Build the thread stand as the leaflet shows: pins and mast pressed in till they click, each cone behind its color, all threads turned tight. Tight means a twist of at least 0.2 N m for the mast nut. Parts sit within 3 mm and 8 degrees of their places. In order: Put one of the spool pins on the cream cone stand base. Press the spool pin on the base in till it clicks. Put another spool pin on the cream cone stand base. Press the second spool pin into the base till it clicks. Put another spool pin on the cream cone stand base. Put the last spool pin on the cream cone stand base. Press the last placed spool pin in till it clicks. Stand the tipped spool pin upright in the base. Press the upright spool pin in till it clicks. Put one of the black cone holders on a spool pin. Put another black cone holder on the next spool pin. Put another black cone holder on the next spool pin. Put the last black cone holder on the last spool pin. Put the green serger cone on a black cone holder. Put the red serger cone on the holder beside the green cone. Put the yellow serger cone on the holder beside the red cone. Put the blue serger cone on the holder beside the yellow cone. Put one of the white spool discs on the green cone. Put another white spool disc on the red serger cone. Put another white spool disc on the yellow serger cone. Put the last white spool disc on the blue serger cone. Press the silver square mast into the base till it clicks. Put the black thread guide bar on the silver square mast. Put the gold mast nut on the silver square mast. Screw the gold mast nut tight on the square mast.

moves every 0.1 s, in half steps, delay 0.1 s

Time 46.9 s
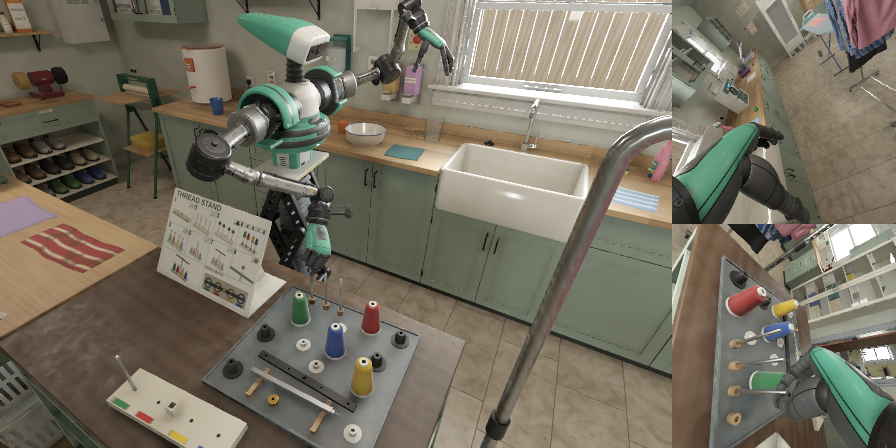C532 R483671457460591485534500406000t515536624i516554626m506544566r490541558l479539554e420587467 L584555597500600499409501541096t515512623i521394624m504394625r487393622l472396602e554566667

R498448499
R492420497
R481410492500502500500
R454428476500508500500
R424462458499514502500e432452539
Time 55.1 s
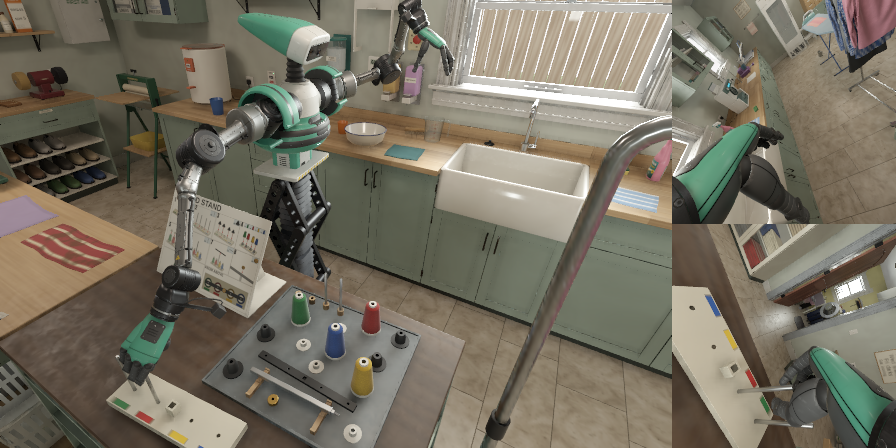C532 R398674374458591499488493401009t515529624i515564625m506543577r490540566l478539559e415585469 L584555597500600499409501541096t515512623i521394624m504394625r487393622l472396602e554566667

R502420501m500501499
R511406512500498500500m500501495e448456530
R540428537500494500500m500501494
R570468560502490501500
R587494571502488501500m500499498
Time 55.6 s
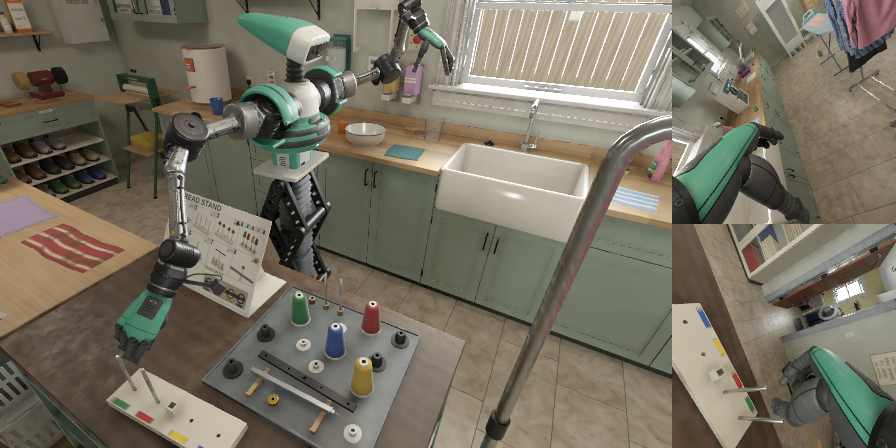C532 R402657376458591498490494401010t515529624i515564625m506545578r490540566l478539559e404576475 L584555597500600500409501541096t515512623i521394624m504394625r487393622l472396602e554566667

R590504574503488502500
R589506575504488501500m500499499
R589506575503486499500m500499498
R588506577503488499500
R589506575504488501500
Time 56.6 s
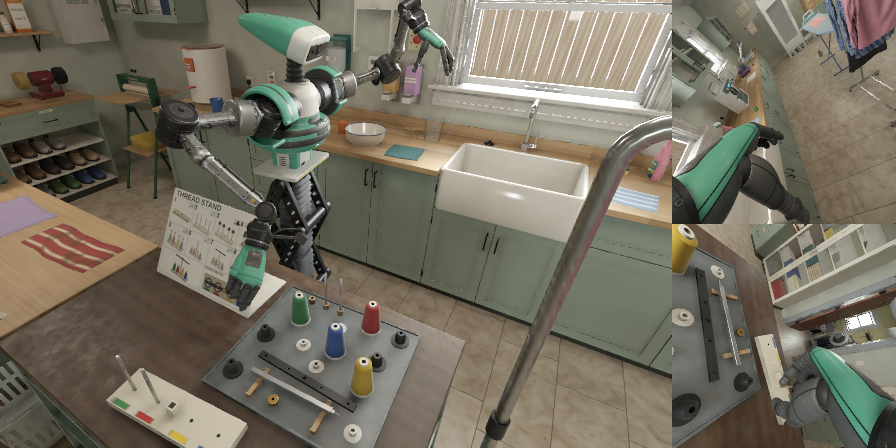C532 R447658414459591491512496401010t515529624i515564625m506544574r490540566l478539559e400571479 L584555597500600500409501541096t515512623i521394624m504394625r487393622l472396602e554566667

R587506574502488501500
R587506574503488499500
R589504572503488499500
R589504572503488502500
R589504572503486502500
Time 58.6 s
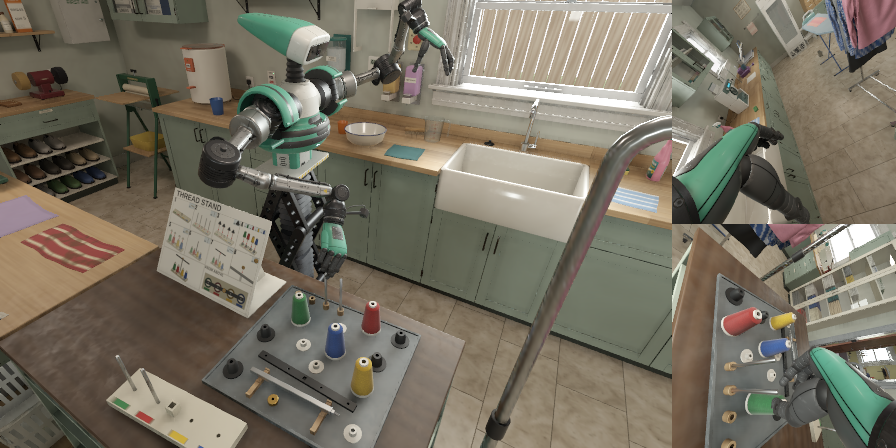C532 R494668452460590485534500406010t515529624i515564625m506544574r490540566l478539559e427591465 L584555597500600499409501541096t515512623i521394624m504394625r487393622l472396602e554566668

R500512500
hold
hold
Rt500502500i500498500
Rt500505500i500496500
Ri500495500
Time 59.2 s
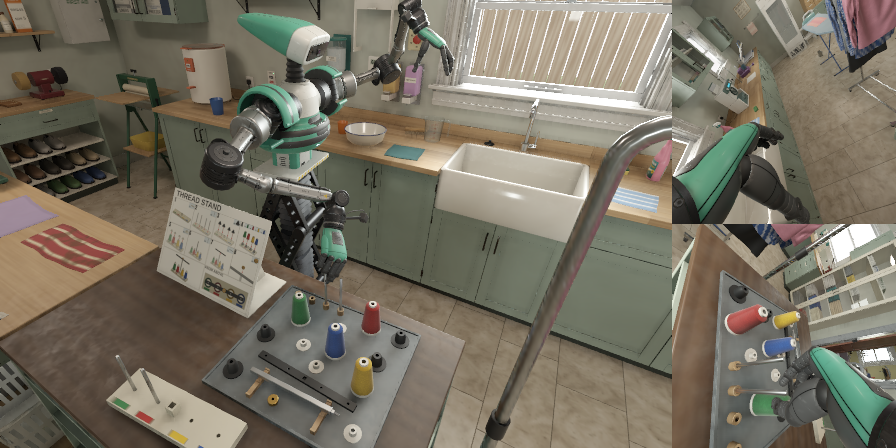C532 R494671452460590485534500406008t515530624i515563625m506544574r490540566l478539559e428593465 L584555597500600499409501541096t515512623i521394624m504394625r487393622l472396602e554566667

Rt500504500i501495500
Rt500504500i501495500
Rt500504500i501495500
Rt500504500i500495500
Rt500501499i500498499
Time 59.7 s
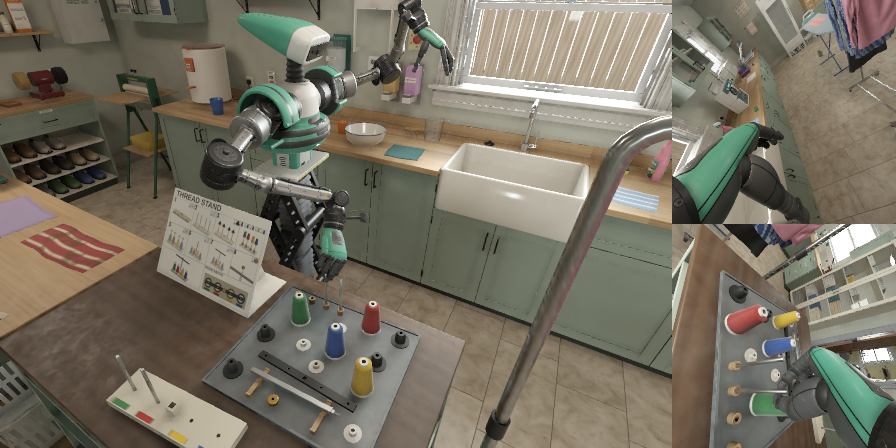C532 R494671452460590485534500406000t515536624i516557626m506544574r490540566l478539559e428593465 L584555597500600499409501541096t515512623i521394624m504394625r487393622l472396602e554566667

Rt501506498i501494497m500500498r500500499l501500499
Rt501509497i501492497m500500497r500500497l501500497
Rm500500497
Rm500500497r500500497
Rm500500497r500500497l501501498
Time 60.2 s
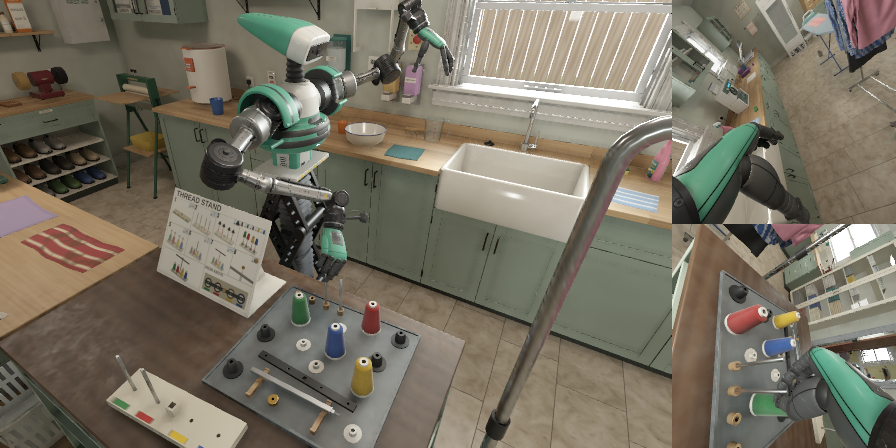C532 R494671452460590485534500406000t515537624i516555625m506544572r490540563l479539557e428593465 L584555597500600500409501541096t515512623i521394624m504394625r487393622l472396602e554566667

Rm500500497l501501498
Rm500500497r500500497l500501498
Rl501499499
Rm500500498
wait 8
R500474500
R500448500500498500500
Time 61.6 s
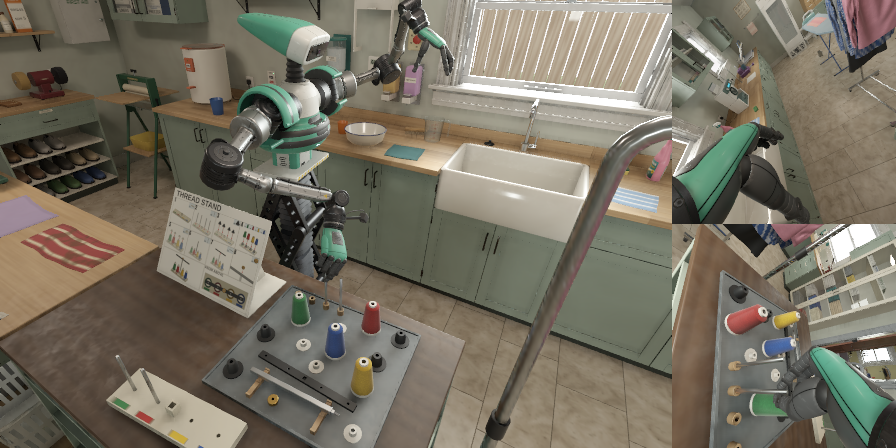C532 R494671452460590485534500406000t515537624i516555626m506544566r491540559l480539554e428593465 L584555597500600499409501541096t515512623i521394624m504394625r487393622l472396602e554566667

R498430499500492500500
R496428495500486500500
R490440472498480499500
R485460444498476499500
R478480415500480500500
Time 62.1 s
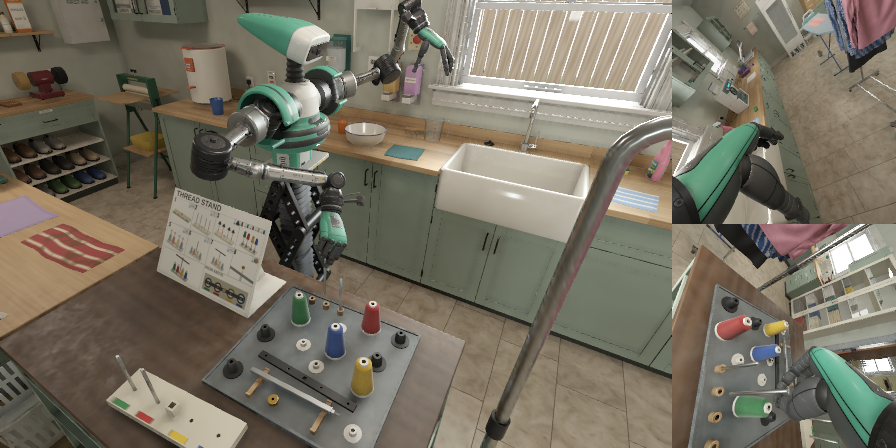C532 R494656449462591481543499410000t515537624i516555626m506544566r491540559l480539554e421585467 L584555597500600499409501541096t515512623i521394624m504394625r487393622l472396602e554566667

R476492397500490500500
R475498388498496499500
R473502387
R473502387498498499500
R475502388
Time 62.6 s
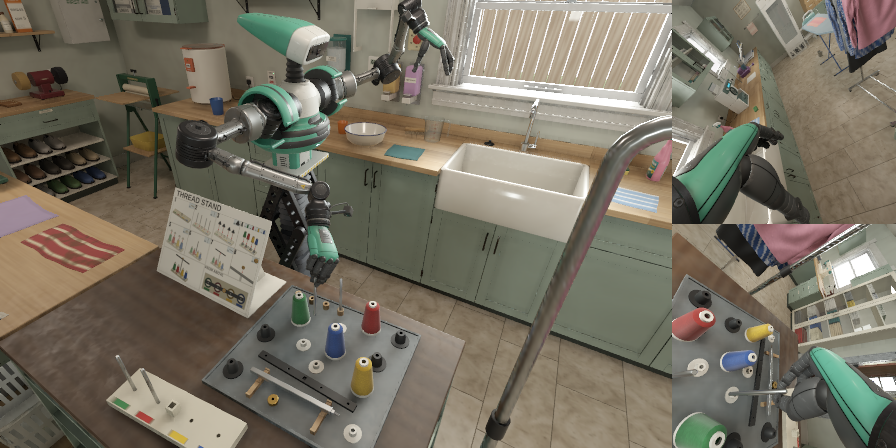C532 R488654424463590478551499414000t515537624i516555626m506544566r491540559l480539554e413579470 L584555597500600499409501541096t515512623i521394624m504394625r487393622l472396602e554566668

R475502388
R473502387499498497500
R471502386
R467504388498498499500
R456506397
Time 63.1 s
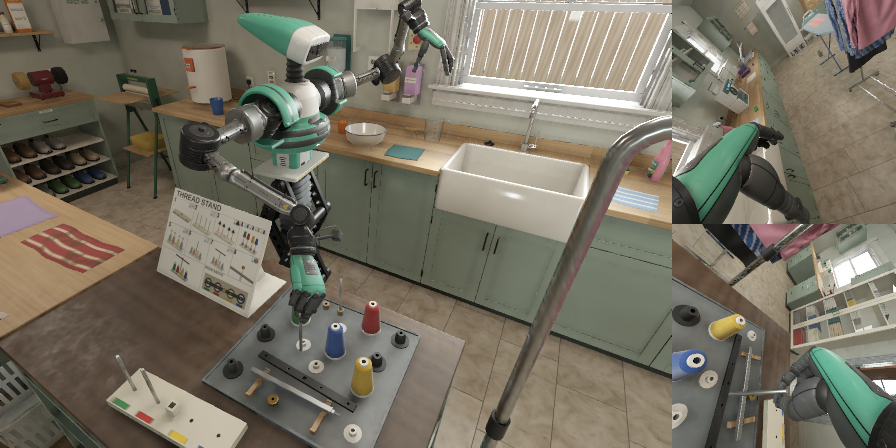C532 R480654395464591478552499415000t515537624i516555626m506544566r491540559l480539554e416581468 L584555597501600499409501541096t515512623i521394624m504394625r487393622l472396602e554566668

R438510409
R418512429
R402516448498498499500
R391518462
R388520469
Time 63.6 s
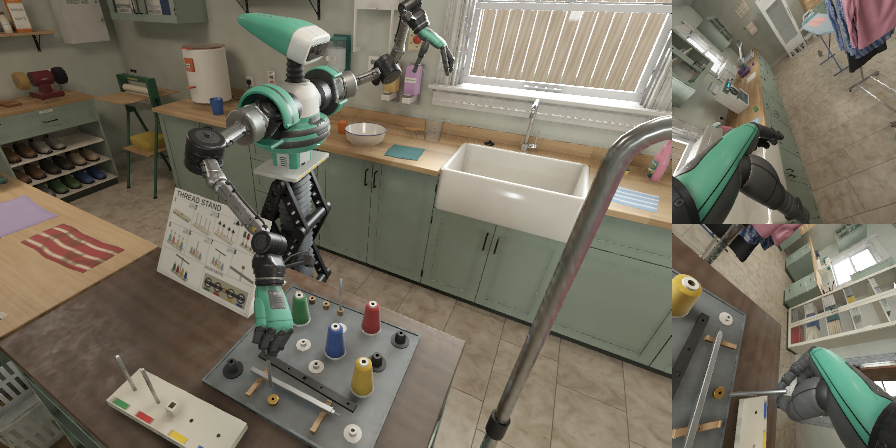C532 R463657374464591477553499415000t515537624i516555626m506544566r491540559l480539554e418583468 L584555597500600499409501541096t515512623i521394624m504394625r487393622l472396602e554566667

R390518473e476494510 Le500498500
R392518474498498499500
R393518476
R395518477
R414514480
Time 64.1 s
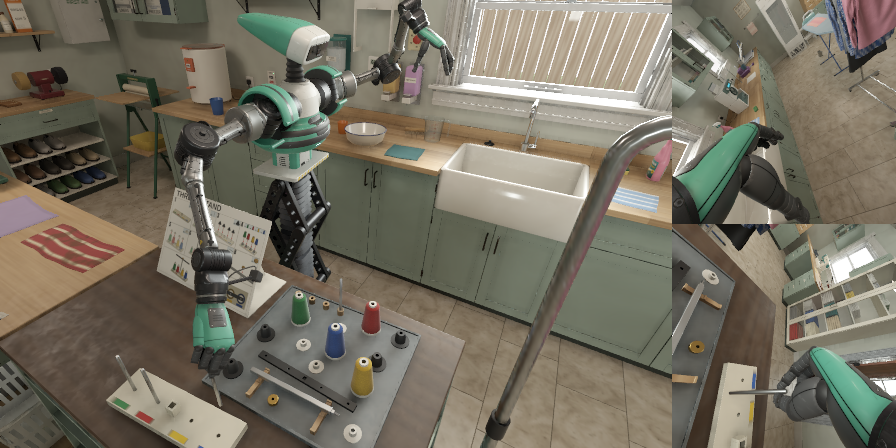C532 R435662367465591476555499416000t515537624i516555626m506544566r491540559l480539554e413582470 L584555597500600499409501541096t515512623i521394624m504394625r487393622l472396602e554566668

R440508485499500502500
R470502491
R492500497
hold
hold
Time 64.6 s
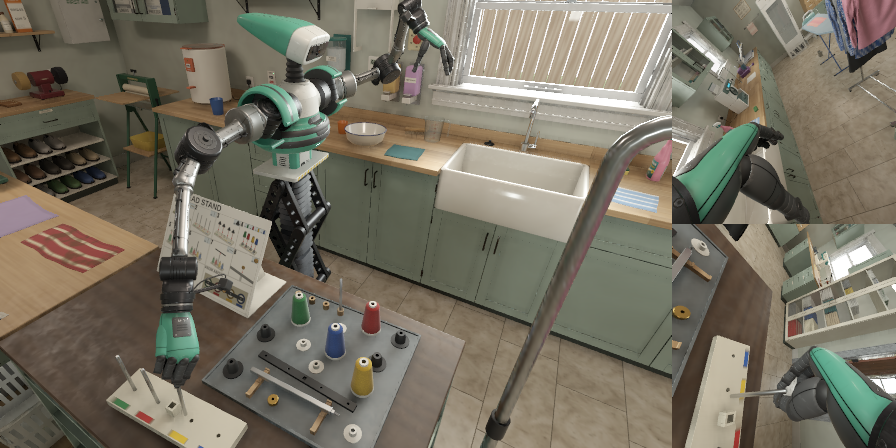C532 R421664363465590476555499416000t515537624i516555626m506544566r491540559l480539554e414584469 L584555597501600499409501541096t515512623i521394624m504394625r487393622l472396602e554566668

R501504498500500493500
R501504496497500486500
hold
R499498497498500496500
hold
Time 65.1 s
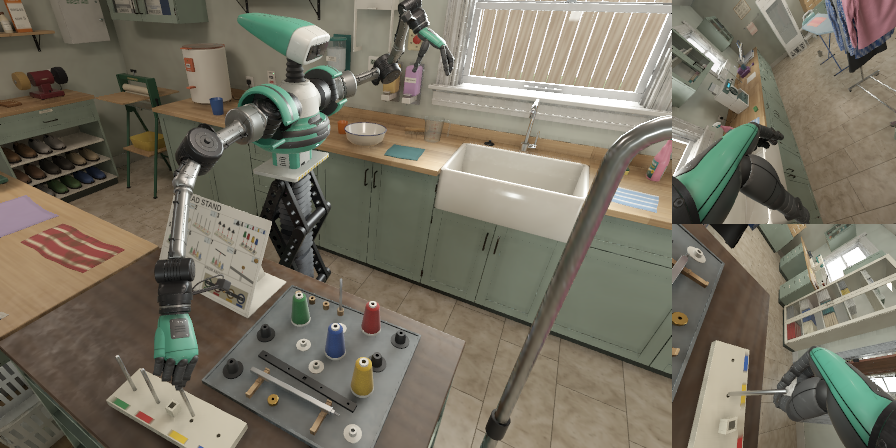C532 R422665363471592475555494416000t515537624i516555626m506544566r491540559l480539554e414584469 L584555597500600500409501541096t515512623i521394624m504394625r487393622l472396602e554566668

hold
R499504502499500497500
R497508501
R497508501
R500506500
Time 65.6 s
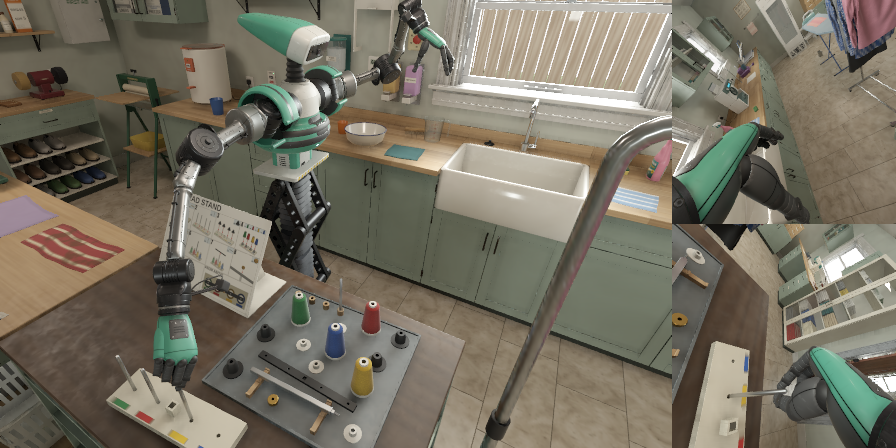C532 R422666363472592474555493416000t515537624i516555626m506544566r491540559l480539554e415585469 L584555597500600499409501541096t515512623i521394624m504394625r487393622l472396602e554566668

R500508500
R500510500
R502512501
R500512500
hold
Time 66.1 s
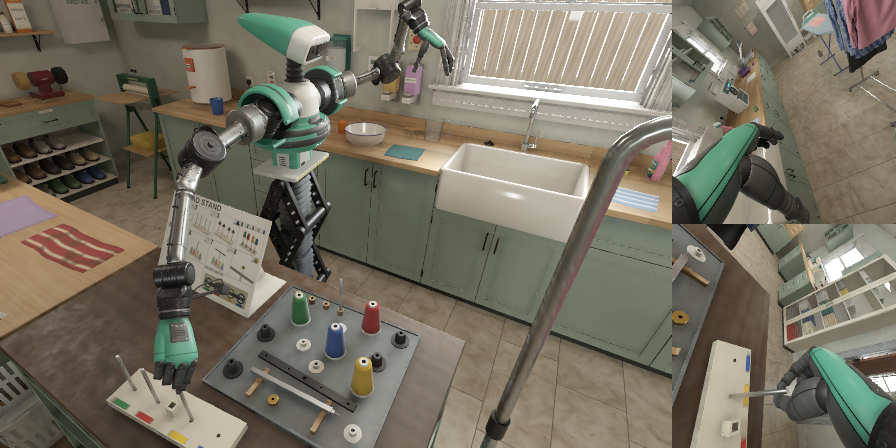C532 R422668362472592474555493416000t514537624i516555626m506544566r491540559l480539554e416586469 L584555597500600499409501541096t515512623i521394624m504394625r487393622l472396602e554566668

hold
R500504500
hold
Rt501505498i501495498l500499500
Rt500502500i500498500l500499500
Rt500499500i500501500l500501500
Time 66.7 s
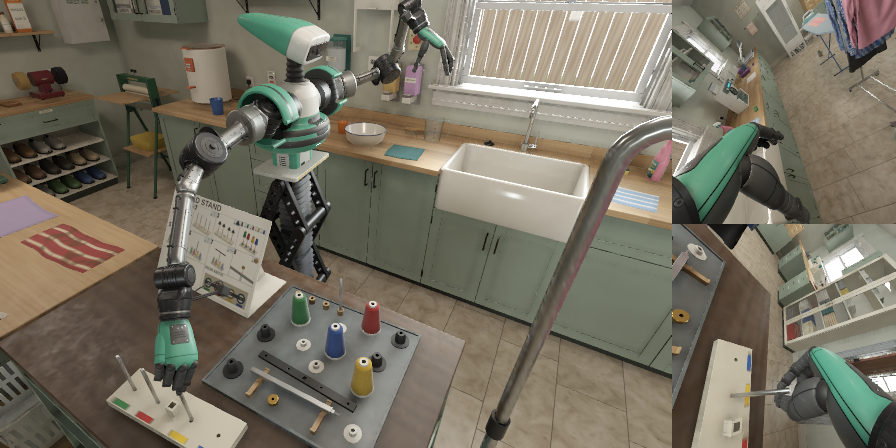C532 R422669363472592474555493416000t514537624i516556626m506544566r491540559l479538554e417587468 L584555597500600499409501541096t515512623i521394624m504394625r487393622l472396602e554566668

Rt500498500i500501500l500501500
Rt501498500i500501500
Rt501498500i500502500
R500500500t501494500i499507499m500500501r500500501l501500501
Rm500500502r500500503l500500503
Ri499506500r500500504l500500503
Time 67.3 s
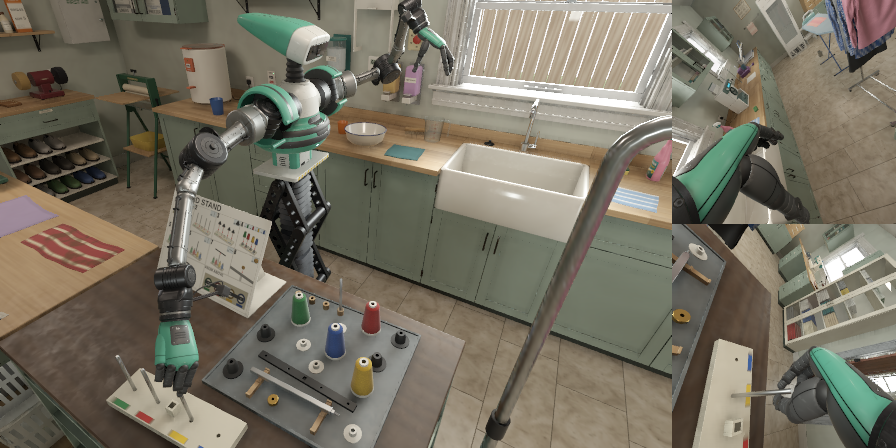C532 R422670363472592474555493417003t514533624i516559626m506544566r491540559l479539554e417587468 L584555597500600500409501541096t515512623i521394624m504394625r487393622l472396602e554566668

Rm500500502r500500504l500500503
Rm500500502r499501503
Rm500500502r500500502l500500502
Rm500500502r500500502l500500502
Rm500500502
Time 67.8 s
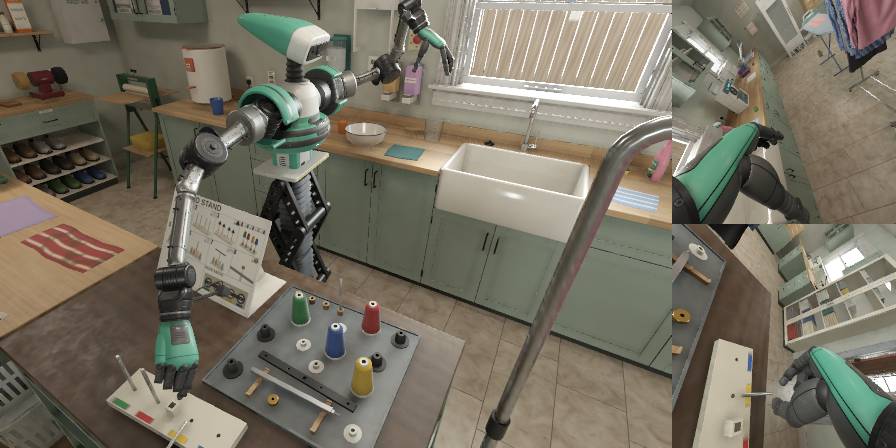C532 R422669363472592474555493417010t515529624i515565626m507544569r490540564l479539558e417587468 L584555597500600499409501541096t515512623i521394624m504394625r487393622l472396602e554566668

Rm500500502
Rm500500502
Rm500500502
hold
R502500504m499500502
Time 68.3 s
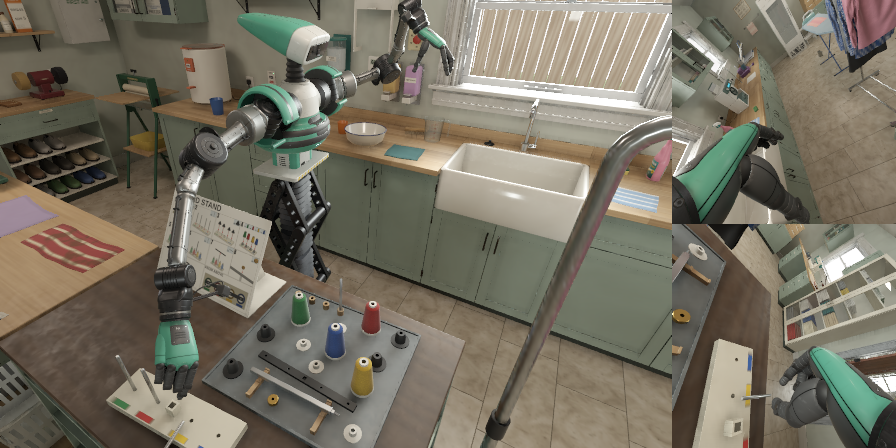C532 R422669363472592474555493417010t515529624i515565626m507544572r490540566l479539560e417587468 L584555597500600499409501541096t515512623i521394624m504394625r487393622l472396602e554566668

R516498518502502497500
R532496534503502495500
R544492545503504495500
R553492553505504493500
R560492561505504493500e486448510
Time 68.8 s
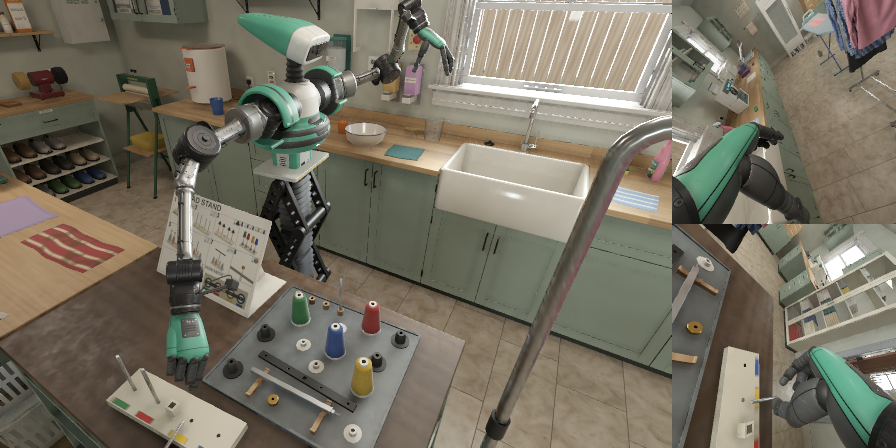C532 R427669368474594476553493415010t515529624i515565626m506544574r490540566l479539560e412582470 L584555597500600500409501541096t515512623i521394624m504394625r487393622l472396602e554566668

R571492570507504493500
R580492579508504491500
R582490582507506490500
R579490583507506490500
R577492582508506491500
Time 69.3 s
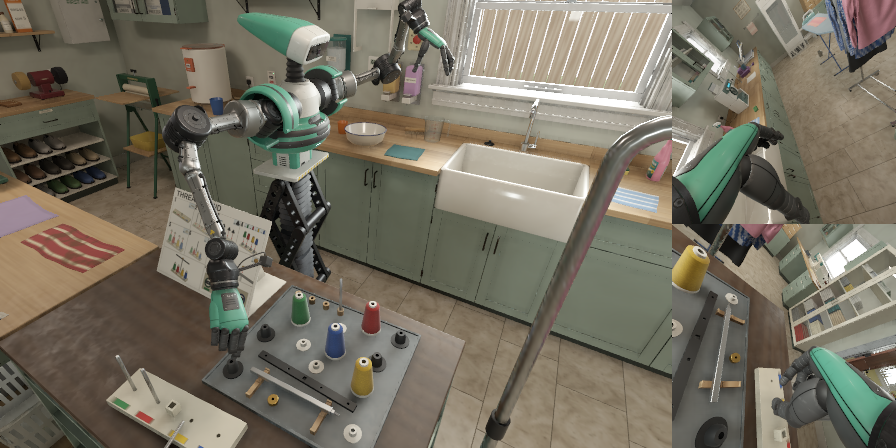C532 R445667386479596481549494413010t515529624i515565626m506544574r490540566l479539560e407571474 L584555597500600500409501541096t515512623i521394624m504394625r487393622l472396602e554566668

R577492582508506491500
R579492583508506491500
R579492583508506491500
R580492581508506491500
R580492581508506491500
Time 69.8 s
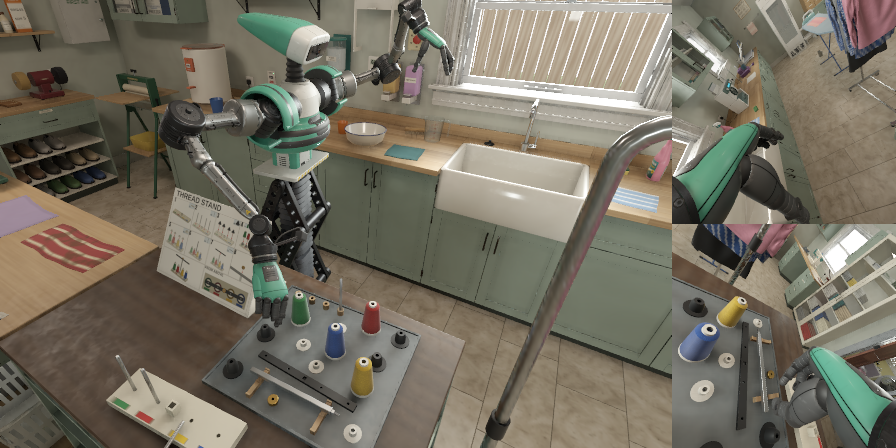C532 R466665408486598488544495410010t515529624i515565626m506544574r490540566l479539560e404570476 L584555597500600500409501541096t515512623i521394624m504394625r487393622l472396602e554566668

R578492580508506491500
R577492582508506491500
R577492582507506493500
R580492581507506493500
R577492579507504493500
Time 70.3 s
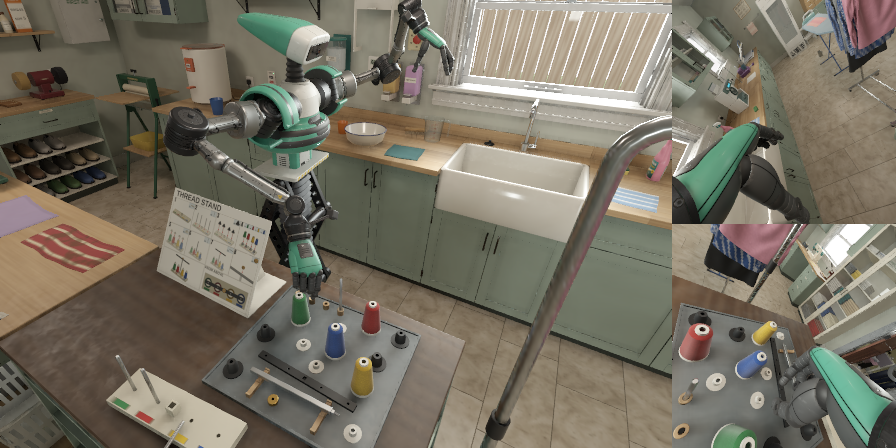C532 R487663429494600494538497408010t515529624i515565626m506544574r490540566l479539560e408574473 L584555597501600500409501541096t515512623i521394624m504394625r487393622l472396602e554566668

R571492573507504493500
R557494558505504493500
R541496543503504495500
R521498522
hold
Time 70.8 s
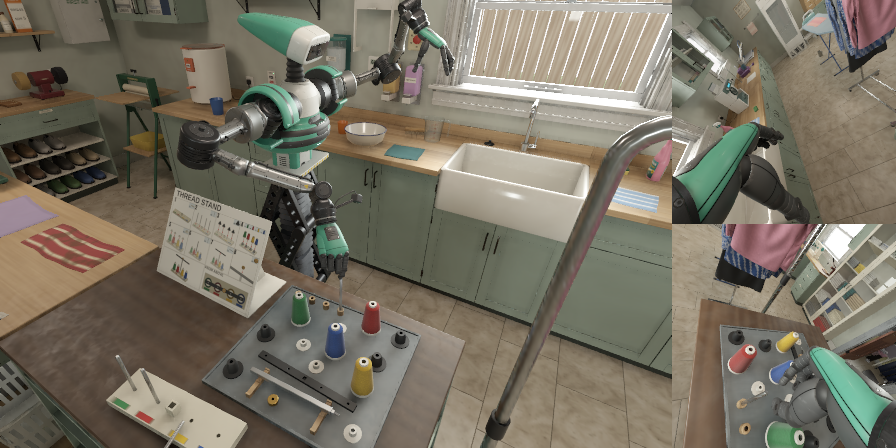C532 R503661446499600499534499406010t515529624i515565626m506544574r490540566l479539560e415581469 L584555597500600500409501541096t515512623i521394624m504394625r487393622l472396602e554566668

hold
hold
hold
R499514497
R501530496
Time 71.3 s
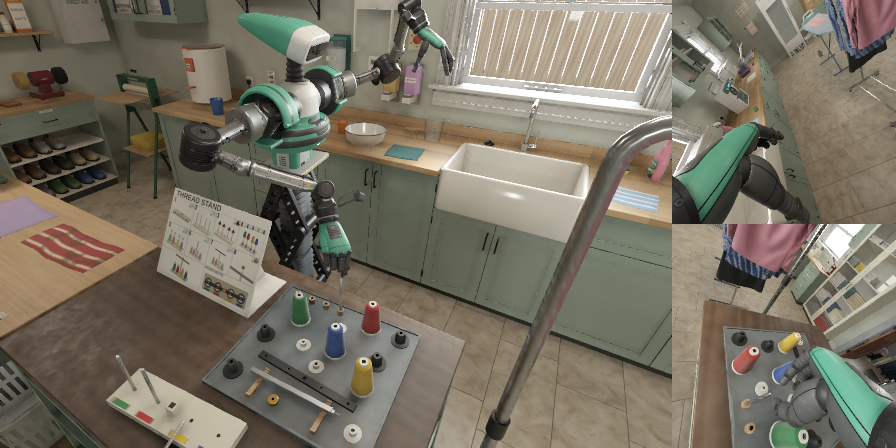C532 R504661446500600499534500406010t515529624i515565626m506544574r490540566l479539560e416581469 L584555597500600500409501541096t515512623i521394624m504394625r487393622l472396602e554566668

R502540497
R501540498
R500534500
R498524499
R500512500
